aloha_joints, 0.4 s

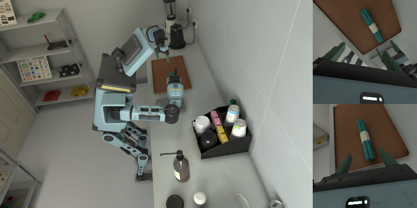R joints 101 12 -84 97 -95 46 -1, 438 167 93, -1 76 -65, 99 -7 -10, 81. L joints 138 61 -85 120 114 -106 103, 381 283 248, 1 0 -100, 64 -77 1, 110. Torso joints 439. Base. Camera 367 -1182 1165, -5 72 -69, 99 -7 -15
[2.408, 1.068, -1.480, 2.089, 1.997, -1.858, 1.793, 1.00, 1.760, 0.211, -1.459, 1.701, -1.652, 0.809, -0.024, 0.74, 0.439, 0.000, 0.000, 0.000]

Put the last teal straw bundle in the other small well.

[2.407, 1.069, -1.481, 2.090, 1.997, -1.857, 1.792, 1.00, 1.719, 0.162, -1.465, 1.634, -1.660, 0.749, -0.197, 0.68, 0.439, 0.000, 0.000, 0.000]
